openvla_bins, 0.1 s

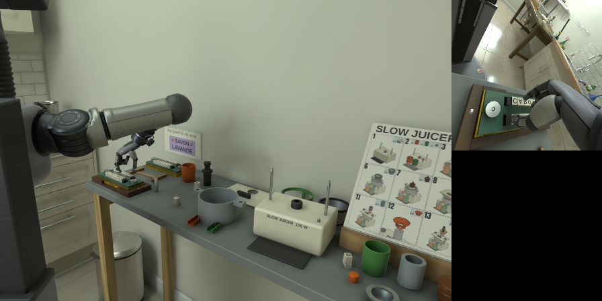R -377 73 1211, -2 96 28, -98 5 -22, 22, tips 13 16 104, 13 64 105, 5 36 62, -8 34 55. Base. Camera 1331, 2 -96 -28

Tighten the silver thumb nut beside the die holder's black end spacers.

133 129 124 129 103 121 69 128 128 128 128 128 128 128 128 128 128 128 128 128 128 128
